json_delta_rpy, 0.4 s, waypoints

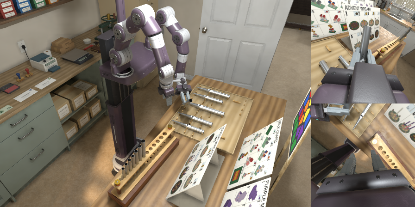R 363 -194 339, -5 21 -98, 77 -61 -17, 46. L 419 -28 228, 59 -74 -30, -76 -64 10, 22. Base. Camera 810 -1109 1147, -38 67 -63, 87 49 0

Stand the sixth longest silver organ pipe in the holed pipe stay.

{"right": {"position": {"x": -1.0, "y": 78.4, "z": 17.9}, "rotation": {"roll": 5.2, "pitch": 2.7, "yaw": -12.5}}, "left": {"position": {"x": -45.3, "y": -35.2, "z": 26.4}, "rotation": {"roll": -7.9, "pitch": -17.9, "yaw": -16.9}, "grip": 0.15}}
